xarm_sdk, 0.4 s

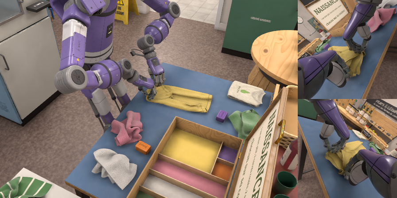R 302 -95 816, 4 2 -100, 85 52 5, 0, tips 17 48 119, 21 60 124, 4 58 123, -12 59 122. L 296 11 815, 5 -3 -100, -86 50 -5, 0, tips 16 -45 119, 20 -60 123, 4 -59 122, -12 -61 121. Base. Camera 765 -1006 1699, -33 67 -66, 89 45 0
right.set_servo_cartesian([302.2, -95.4, 815.8, 177.1, 0.1, 121.7])
right.set_gripper_position(0)
right.move_thumb(17.3, 47.8, 118.8)
right.move_index(21.3, 60.3, 123.9)
right.move_middle(3.8, 57.5, 122.9)
right.move_ring(-12.4, 59.4, 121.7)
left.set_servo_cartesian([295.6, 11.5, 815.1, -176.9, -0.1, -120.1])
left.set_gripper_position(0)
left.move_thumb(15.9, -45.2, 119.2)
left.move_index(19.6, -59.6, 123.1)
left.move_middle(3.8, -58.7, 122.1)
left.move_ring(-12.2, -60.7, 121.4)
base.move(0.0, 0.0, 0.0)

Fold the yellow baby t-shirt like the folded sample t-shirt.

right.set_servo_cartesian([304.0, -94.5, 814.7, 177.1, 0.1, 121.6])
right.move_thumb(18.7, 62.0, 112.7)
right.move_index(20.1, 45.3, 119.1)
right.move_middle(4.6, 52.5, 121.6)
right.move_ring(-12.4, 56.4, 121.7)
left.set_servo_cartesian([297.9, 10.6, 814.5, -177.0, -0.1, -120.1])
left.move_thumb(20.0, -71.6, 104.6)
left.move_index(19.8, -37.9, 114.9)
left.move_middle(4.8, -49.9, 119.9)
left.move_ring(-12.2, -55.9, 121.4)
